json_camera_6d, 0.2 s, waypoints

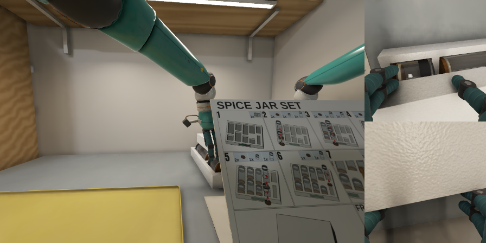R 441 98 495, -6 97 24, -7 -24 97, 100, tips 0 -59 146, 12 58 146, -12 58 146. L 102 101 441, 16 95 28, -5 -28 96, 78, tips 0 48 146, 12 -47 147, -12 -47 147. Base. Camera 237, 0 -100 -8
{"right": {"position": [0.441, 0.098, 0.495], "rotation": [-0.996, -0.044, -0.083, -0.070, -0.243, 0.968], "gripper": 0.100, "thumb": [0.000, -0.059, 0.146], "index": [0.012, 0.058, 0.146], "middle": [-0.012, 0.058, 0.146]}, "left": {"position": [0.102, 0.101, 0.441], "rotation": [-0.986, 0.169, 0.000, -0.048, -0.280, 0.959], "gripper": 0.078, "thumb": [0.000, 0.048, 0.146], "index": [0.012, -0.047, 0.147], "middle": [-0.012, -0.047, 0.147]}, "base": [0.000, 0.000, 0.000]}

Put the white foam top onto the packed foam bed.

{"right": {"position": [0.444, 0.099, 0.496], "rotation": [-0.996, -0.043, -0.083, -0.070, -0.251, 0.965], "gripper": 0.101, "thumb": [0.000, -0.059, 0.146], "index": [0.012, 0.058, 0.146], "middle": [-0.012, 0.058, 0.147]}, "left": {"position": [0.099, 0.104, 0.440], "rotation": [-0.985, 0.174, 0.001, -0.048, -0.280, 0.959], "gripper": 0.078, "thumb": [0.000, 0.049, 0.146], "index": [0.012, -0.047, 0.147], "middle": [-0.012, -0.047, 0.147]}, "base": [0.000, 0.000, 0.000]}
